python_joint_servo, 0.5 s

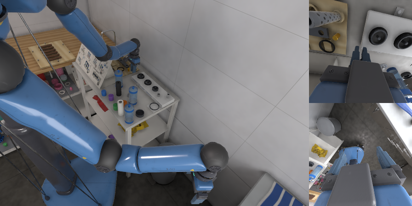R joints 9 30 85 0 -115 -9, 591 -300 270, 0 0 -100, 0 -100 0, 94. L joints 58 25 58 0 -85 -21, 340 630 76, -2 -2 -100, 60 -80 1, 11. Torso joints 845. Base. Camera 372 -525 931, 10 69 -72, 99 -4 11
right.servo_j([0.164, 0.527, 1.476, 0.001, -2.003, -0.163])
right.gripper.move(0.094)
left.servo_j([1.008, 0.431, 1.018, -0.006, -1.477, -0.364])
left.gripper.move(0.011)
torso.move(0.845)
base.move(0.000, 0.000, 0.000)

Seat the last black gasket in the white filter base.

right.servo_j([0.163, 0.527, 1.474, 0.000, -2.001, -0.163])
left.servo_j([1.237, 0.539, 0.803, -0.025, -1.372, -0.589])
